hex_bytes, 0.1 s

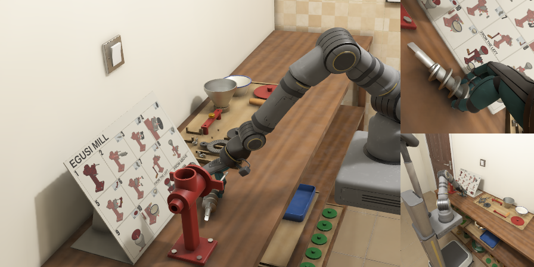R -41 883 1291, -9 100 2, -98 -9 15, 34, tips 14 11 105, 20 57 105, 2 57 105. Base. Camera 909, -4 47 88, 100 8 0

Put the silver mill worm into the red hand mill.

80080B7B2800800800C50800800800800800800800800800800800800
